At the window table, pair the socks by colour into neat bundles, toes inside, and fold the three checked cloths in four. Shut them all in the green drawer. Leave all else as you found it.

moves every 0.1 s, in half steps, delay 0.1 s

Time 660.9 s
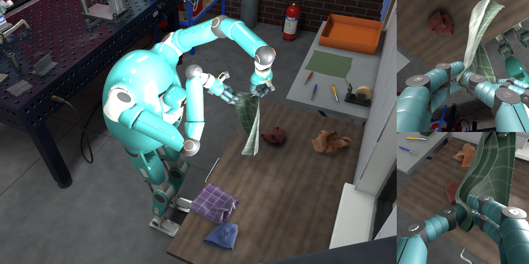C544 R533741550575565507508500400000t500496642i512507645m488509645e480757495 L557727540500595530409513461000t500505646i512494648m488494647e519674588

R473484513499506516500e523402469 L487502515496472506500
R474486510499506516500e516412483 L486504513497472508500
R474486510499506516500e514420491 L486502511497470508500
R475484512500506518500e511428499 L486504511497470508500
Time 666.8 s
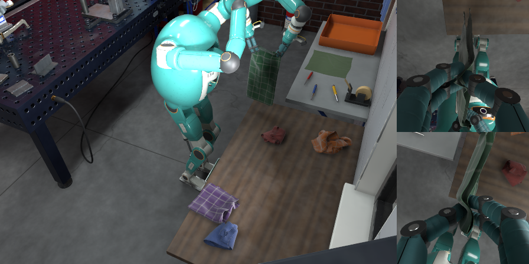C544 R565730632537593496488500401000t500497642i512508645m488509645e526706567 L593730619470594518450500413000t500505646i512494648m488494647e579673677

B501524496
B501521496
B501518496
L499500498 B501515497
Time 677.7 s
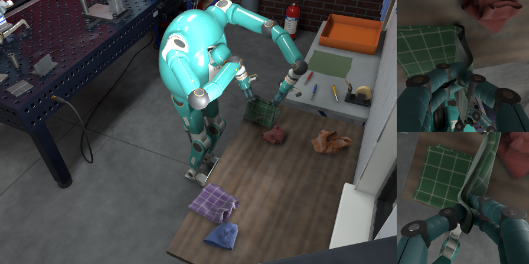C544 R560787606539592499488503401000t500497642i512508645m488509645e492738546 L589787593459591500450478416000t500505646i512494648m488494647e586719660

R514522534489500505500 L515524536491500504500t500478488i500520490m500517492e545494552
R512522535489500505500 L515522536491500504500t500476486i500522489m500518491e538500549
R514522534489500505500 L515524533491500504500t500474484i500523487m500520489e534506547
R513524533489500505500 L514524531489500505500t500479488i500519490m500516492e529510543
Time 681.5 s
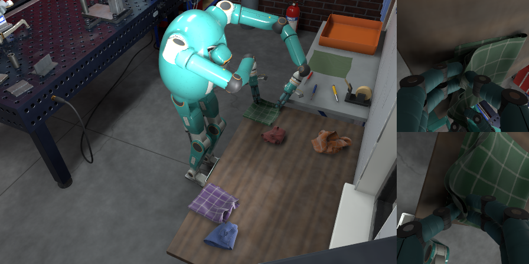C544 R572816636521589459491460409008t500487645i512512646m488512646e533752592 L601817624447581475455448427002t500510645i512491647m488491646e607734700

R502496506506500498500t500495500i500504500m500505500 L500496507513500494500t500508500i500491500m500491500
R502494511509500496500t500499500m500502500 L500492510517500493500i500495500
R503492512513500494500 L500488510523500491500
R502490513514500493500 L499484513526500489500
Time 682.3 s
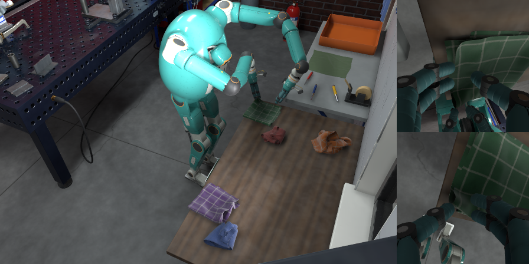C544 R573811641528593475489478403021t500480646i512518647m488518646e531752587 L602811629458591499451476416020t500519645i512482646m488481647e606723693

R488458503522500490500t500499500m500501500 L494458502511502495500
R488458503522498490500m500501500 L497462502512500497500m500499500
R489466502519500492500 L498468501509500496500
R494476502513500494500e480514482 L497476499508500497500
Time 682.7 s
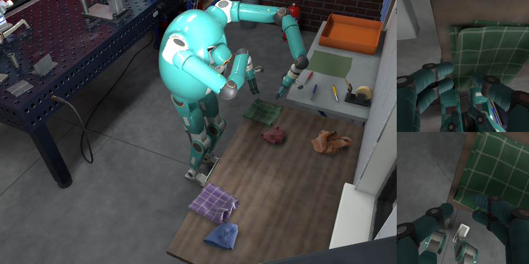C544 R570802643536593491488495401023t500479646i512520647m488520646e526751578 L601802629462592507449486415023t500521645i512481646m488481647e605716690

R497488502507500495500 L498488501
R498498501502500499500
hold
hold
R497494488500498500500 L503492501495504496500
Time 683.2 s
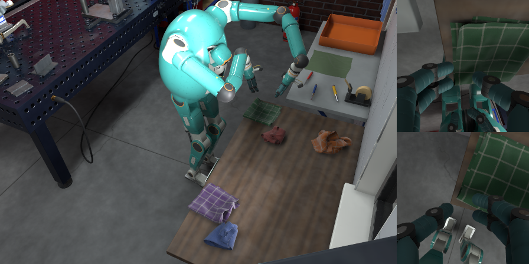C544 R570800643537593495488500401023t500479646i512520647m488520646e523753575 L601800629463592509449489415024t500521645i512480646m488480647e605714689

R492486471501496497500 L506486501490508492500e504474517
R487480456500494493500 L509478503483512490500e506464527
R481476445500494493500t500499500i500501500m500501500 L511474505478516486500t500501500i500499500m500499500e508464540
R483472439500494493500 L513470505477516484500
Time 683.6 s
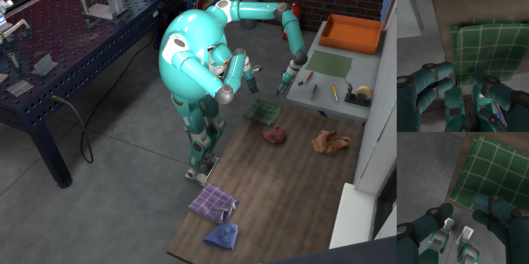C544 R568797637540592496491500400023t500479646i512520647m488520646e520752570 L602797629468595505444485418024t500521645i512480646m488480647e606709692

R484472441500492493500 L513472505477516484500
R481474440498492494500 L512474506477518484500
R483472439498492494500 L511470505477518484500
R483474439500492493500e436466449 L512470504477516484500
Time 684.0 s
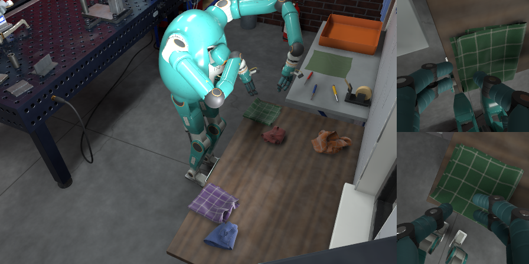C544 R565791624545589499496500400025t500478646i512520647m488521646e508747557 L605791630480598491432480430025t500522645i512480647m488479647e607702702

R483474439500492493500 L512472506477516484500
R485474443500492490500 L519476516478516486500
R489478445501490487500t500499500i500501500m500501500 L525478526477518484500t500501500i500499500m500499500
R491482448501488487500 L529482538477516484500
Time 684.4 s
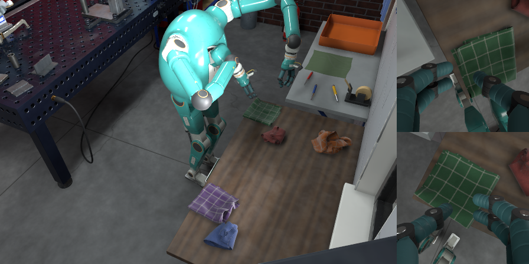C544 R561785611551586502502501400025t500478646i512521647m488521646e493740547 L608785632490597476421478443025t500522645i512480647m488479647e608698714

R492484450503488486500 L531484545477516484500e494492579
R490484451503486483500 L532484546476516483500
R490484451503486483500t500499500i500501500m500501500 L532484543476516483500t500501500i500499500
R491484448504488485500 L533486545477514484500
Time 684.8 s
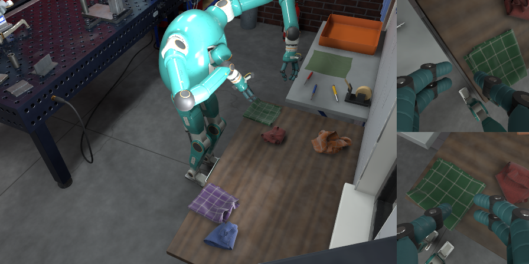C544 R560781600560580508512502401027t500477646i512521647m488521646e474735541 L615781640498592460412480457027t500523645i512479647m488479647e606697731

R494484448504488485500 L533486545477514484500
R492484450501488484500 L533486545477516484500
R492484450501488484500e435454504 L533486545477516484500m500499500
R492484450503486483500 L533486545477516484500
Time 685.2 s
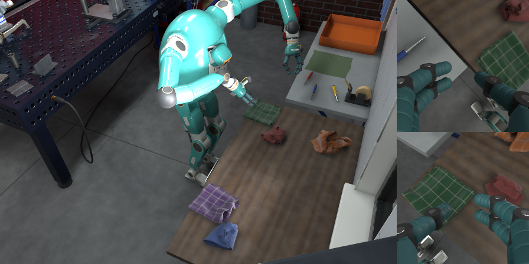C544 R558777589567572516521502402028t500477646i512522647m488522647e456728539 L622778650503583445405485471028t500523646i512478647m488478647e602700748

R492482450503486483500 L535486544476516483500
R490486451504486485500 L536488546478516481500
R492484452504488485500t500499500i500501500m500501500 L535486544479514483500t500501500i500499500
R494486460503490486500 L528488537481512486500
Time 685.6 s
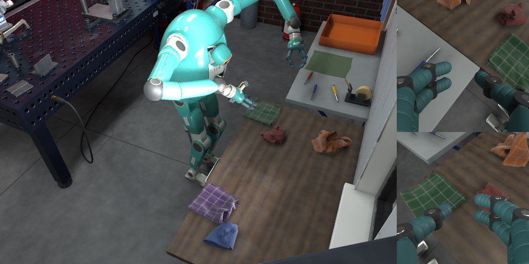C544 R557774578573563525531501405029t500477646i512522647m488522647e445718541 L629775659506572431401493485029t500523646i512478647m488478647e596704762

R498490472500492490500 L520492525486510490500
R499496484 L511496512493506493500
hold
R500500500 L500500500
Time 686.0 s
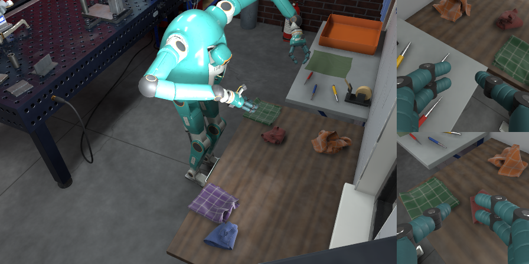C544 R556771572576557530536500407030t500476646i512523647m488523647e441715542 L634772665506564424400500492030t500524646i512477647m488478647e592706768

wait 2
B500498500
B501496501
B502493502
B503490502
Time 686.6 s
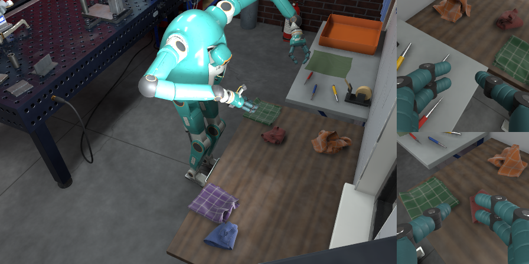C544 R556771571576558530537500407030t500476646i512523647m488523647e441715541 L633772665506564424400500492030t500524646i512477647m488478647e592706767

B503486502
B504483503
B505481504
B505479504
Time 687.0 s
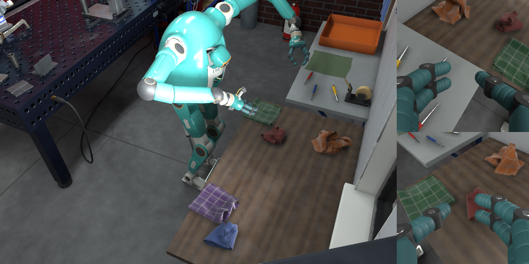C544 R555771566576558530537500407030t500476646i512523647m488523647e440715536 L631772660507564424400500492030t500524646i512477647m488478647e589706762

B506477504
B506474505
B507471506
B508469506
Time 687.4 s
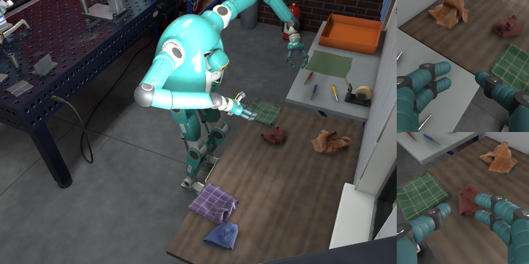C544 R553771557576558531538500408030t500476646i512523647m488523647e438715525 L628772653508564424400500490030t500524646i512477647m488478647e585706754

B508468506
B508467507
B509465507
B509464507
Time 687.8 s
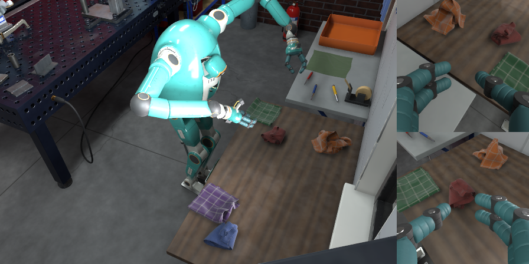C544 R550771545575558533540500408030t500476646i512523647m488523647e436715510 L624772641509564424401500488030t500524646i512477647m488478647e578706742

B509463507
B510462508
B510461508
B510460508
